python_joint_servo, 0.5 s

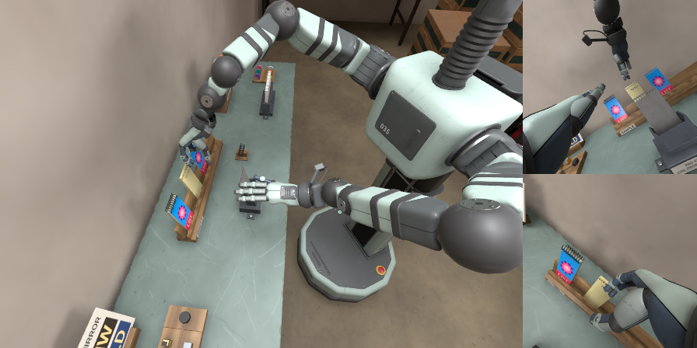R joints 120 28 54 77 57 -10 -3, 625 -204 194, -7 33 -94, 85 -48 -23, 39, tips 13 13 105, 20 65 105, 5 65 105, -8 33 56. L joints 115 19 44 123 -2 53 -37, 493 -41 158, 34 -43 -83, -83 28 -49, 25, tips 47 -87 62, 22 -120 81, 3 -129 86, -15 -122 82. Torso joints 769. Base. Camera 648 300 758, -24 -55 -80, -92 40 0
right.servo_j([2.098, 0.483, 0.936, 1.339, 1.001, -0.166, -0.058])
right.gripper.move(0.039)
right.move_thumb(0.013, 0.013, 0.105)
right.move_index(0.020, 0.065, 0.105)
right.move_middle(0.005, 0.065, 0.105)
right.move_ring(-0.008, 0.033, 0.056)
left.servo_j([2.014, 0.336, 0.763, 2.153, -0.031, 0.930, -0.649])
left.gripper.move(0.025)
left.move_thumb(0.047, -0.087, 0.062)
left.move_index(0.022, -0.120, 0.081)
left.move_middle(0.003, -0.129, 0.086)
left.move_ring(-0.015, -0.122, 0.082)
torso.move(0.769)
base.move(0.000, 0.000, 0.000)

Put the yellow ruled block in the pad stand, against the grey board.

right.servo_j([1.966, 0.340, 0.845, 0.911, 0.923, -0.352, -0.209])
right.move_thumb(0.012, 0.014, 0.104)
right.move_ring(-0.008, 0.033, 0.055)
left.servo_j([2.015, 0.336, 0.764, 2.156, -0.031, 0.932, -0.649])
left.move_thumb(0.047, -0.088, 0.063)
left.move_middle(0.003, -0.128, 0.087)
left.move_ring(-0.015, -0.122, 0.081)
